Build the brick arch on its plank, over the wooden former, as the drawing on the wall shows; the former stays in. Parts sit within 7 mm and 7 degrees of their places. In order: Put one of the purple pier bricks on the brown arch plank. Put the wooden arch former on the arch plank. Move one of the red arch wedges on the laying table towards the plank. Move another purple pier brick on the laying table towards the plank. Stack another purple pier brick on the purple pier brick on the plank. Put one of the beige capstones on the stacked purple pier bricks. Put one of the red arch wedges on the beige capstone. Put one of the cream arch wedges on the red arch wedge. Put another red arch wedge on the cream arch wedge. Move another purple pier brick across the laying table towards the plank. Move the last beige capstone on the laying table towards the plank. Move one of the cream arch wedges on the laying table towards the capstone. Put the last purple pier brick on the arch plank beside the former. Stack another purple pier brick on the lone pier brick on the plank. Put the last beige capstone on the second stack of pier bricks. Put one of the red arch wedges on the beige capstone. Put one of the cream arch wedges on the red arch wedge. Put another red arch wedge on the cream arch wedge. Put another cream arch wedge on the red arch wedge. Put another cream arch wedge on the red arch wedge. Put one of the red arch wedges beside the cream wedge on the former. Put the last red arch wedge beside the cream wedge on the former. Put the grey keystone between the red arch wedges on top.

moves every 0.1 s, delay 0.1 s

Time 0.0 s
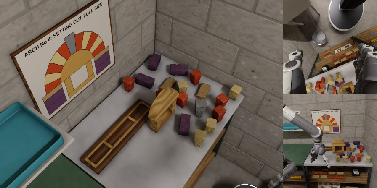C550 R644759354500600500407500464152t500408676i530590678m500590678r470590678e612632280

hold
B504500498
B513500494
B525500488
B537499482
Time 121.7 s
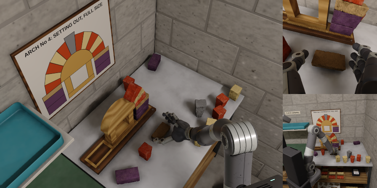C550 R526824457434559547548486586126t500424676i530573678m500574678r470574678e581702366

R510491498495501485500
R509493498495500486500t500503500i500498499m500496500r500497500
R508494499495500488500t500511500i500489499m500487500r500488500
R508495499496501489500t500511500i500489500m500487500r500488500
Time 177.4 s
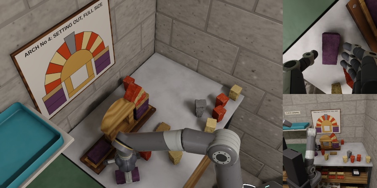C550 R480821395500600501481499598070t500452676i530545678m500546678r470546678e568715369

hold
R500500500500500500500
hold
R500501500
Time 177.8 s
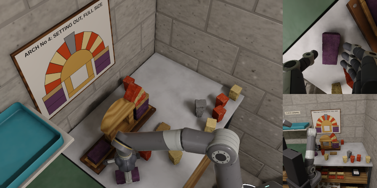C550 R480821395500600500481500598070t500452676i530545678m500546678r470546678e568715369

R500509501
R500518501
R500522500
R500521500t500504500i500496500m500496500r500496500
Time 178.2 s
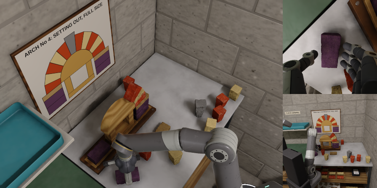C550 R480829395500600500481500598070t500453676i530545678m500545678r470545678e566717372

R500516500t500512500i500488500m500488500r500488500
R501511500t500512500i500488500m500488500r500488500e499503507
R501505500t500503500i500499500m500499500r500499500
Rt500503499i500499499m500499499r500499499
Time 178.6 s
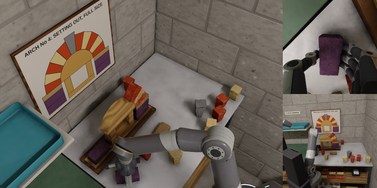C550 R480833395500600500481500598053t500461676i530537678m500537678r470537678e565718375

Rt500512497i500495499m500495499r500495499
Rt500520495i500489498m500489498r500489498
R500499500t500519495i500489498m500489498r500489498
R500493500t500521494i500486497m500487497r500487497
R499486500t500521494
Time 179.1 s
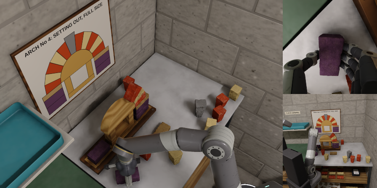C550 R480833395500600500481500598051t500463675i530537678m500537678r470537678e566718374

R496478501500497500500
R493473503500494500500r500487498
R486473507500491500500
R481475510500489500500
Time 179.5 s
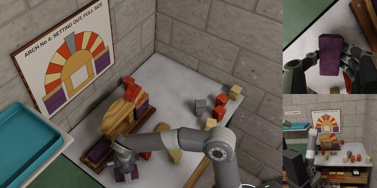C550 R477823396500600500475500597050t500463675i530537678m500537678r470536678e566717373

R479481511500489500500
R482486509500491500500
R490492505
hold
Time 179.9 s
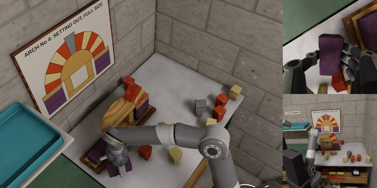C550 R469816400500600500461500592050t500463675i530537678m500537678r470536678e561721377

hold
R489492506501495501500
R476486513501490500500
R467483518500486500500
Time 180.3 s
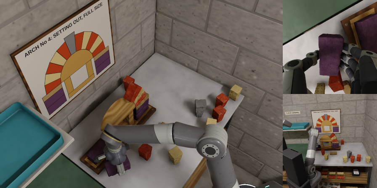C550 R466814402500600501456499590050t500463675i530536678m500536678r470536678e558723380

R462482520500483500500
R462481524500482500500
R464483527500482500500
R471487529501483501500
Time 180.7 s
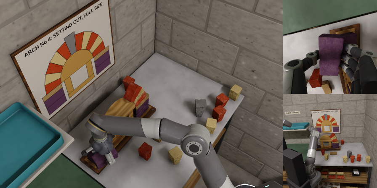C550 R449807412501600500435501576050t500463675i530536678m500536678r470536678e542736386

R478491529501484501500
R488500522500489501500
R495507514500494501500
R499505507501497501500
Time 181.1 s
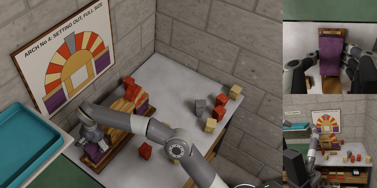C550 R441807423501600500421501561050t500463675i530536678m500536678r470536678e533745389

hold
hold
hold
R502504501
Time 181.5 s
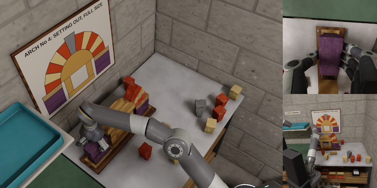C550 R441808424500600501420500560050t500463675i530536678m500536678r470536678e534745389

R503509502500501499500
R503510503
R502508502500500500500e503503506
R502505501
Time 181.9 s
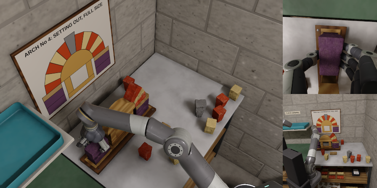C550 R442813425501600500420500560050t500463675i530536678m500536678r470536678e534746391

R502504501t500516496i500490498m500491498r500490498
R501501500t500506499i500497500m500497500r500497500
R501499500t500499500i500501500m500501500r500501500
Rt500498500i500502500m500502500r500502500
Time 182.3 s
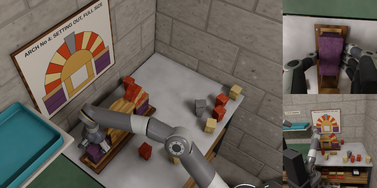C550 R442814425501600501420500560052t500462676i530537678m500537678r470537678e535746392

Rt500497500i500503500m500503500r500503500
R500500500t500497500i500504500m500504500r500504500
Rt500492500i500507500m500506500r500507500
Rt500493500m500506500
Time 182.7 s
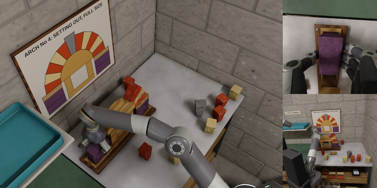C550 R442814425500600501420500560059t500459676i530541678m500541678r470541678e535746392

Rm500504500
hold
R500496500
R499488499
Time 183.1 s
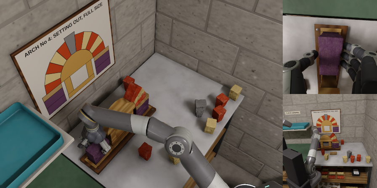C550 R442814425501600501420500560069t500453676i530545678m500545678r470545678e535746392

R499478496
R500469494
R509466488501499500500
R523469479
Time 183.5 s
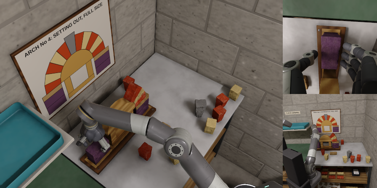C550 R442803423500600501420500560069t500453676i530545678m500545678r470545678e536742388

R536476476501499501500
R545485478502498501500
R549496486e551466486
R551503498e546474488
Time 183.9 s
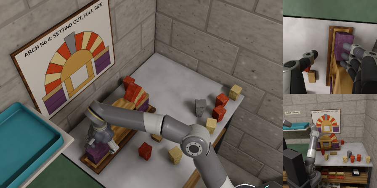C550 R459794414499600504419497558069t500453676i530545678m500545678r470545678e557724381

R550508512e539480489
R547511521e531487492
R543514527
R540516531
